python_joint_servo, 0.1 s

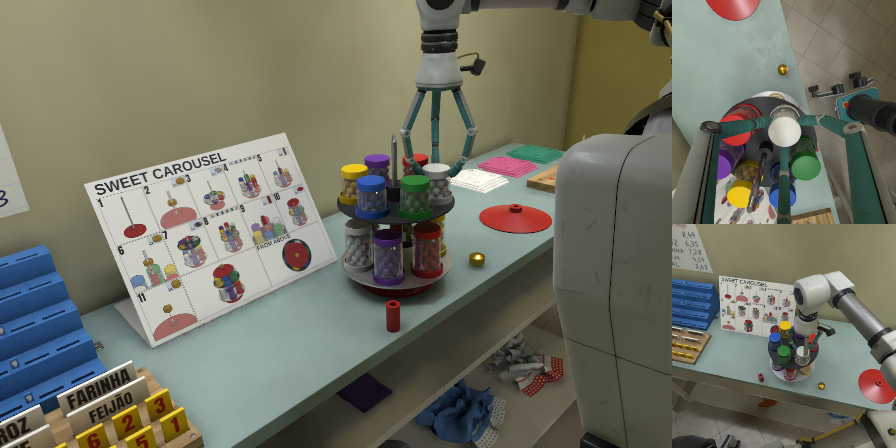R joints 134 60 -118 102 -71 92 86, 486 -275 231, 0 0 -100, -67 74 0, 47, tips 0 -28 199, 26 16 200, -27 16 199. Torso joints 285. Base. Camera -68 427 527, 70 -58 -41, -66 -75 -6
arm.servo_j([2.338, 1.042, -2.055, 1.789, -1.235, 1.612, 1.507])
arm.gripper.move(0.047)
arm.move_thumb(0.000, -0.028, 0.199)
arm.move_index(0.026, 0.016, 0.200)
arm.move_middle(-0.027, 0.016, 0.199)
torso.move(0.285)
base.move(0.000, 0.000, 0.000)

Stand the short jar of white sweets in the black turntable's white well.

arm.servo_j([2.365, 1.026, -2.032, 1.772, -1.205, 1.655, 1.500])
arm.gripper.move(0.050)
arm.move_thumb(0.000, -0.030, 0.199)
arm.move_index(0.027, 0.017, 0.199)
arm.move_middle(-0.029, 0.017, 0.199)
